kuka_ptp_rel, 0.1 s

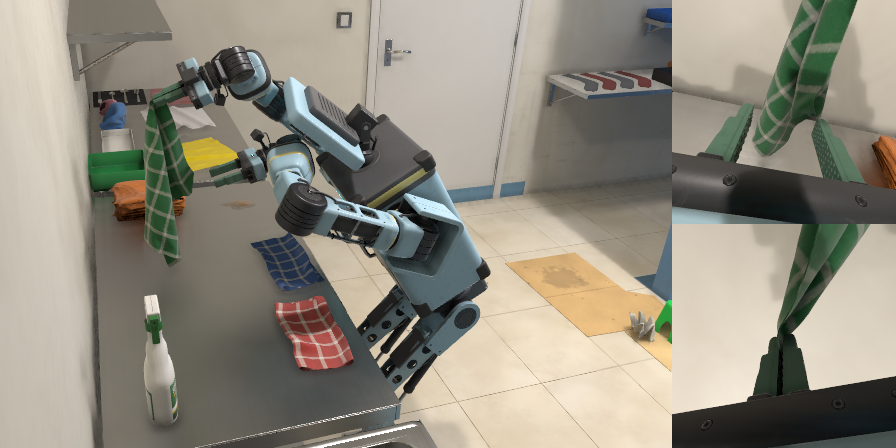R joints 161 3 -81 55 62 -83 -167, 656 -31 1389, 92 -6 -38, -20 77 -61, 2. L joints 143 10 -82 114 -140 106 92, 528 -15 1178, 96 3 -26, 3 -100 -1, 60. Torso joints 351. Base. Camera 737 1601 1887, -28 -84 -46, -95 30 3

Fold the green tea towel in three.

R: PTP_REL {A1 0.05, A2 -0.83, A3 -0.02, A4 -1.40, A5 0.00, A6 0.34, A7 -0.49}
R: GRIP(0.2)
L: PTP_REL {A1 1.52, A2 -2.58, A3 -1.72, A4 -3.12, A5 1.36, A6 1.34, A7 2.01}
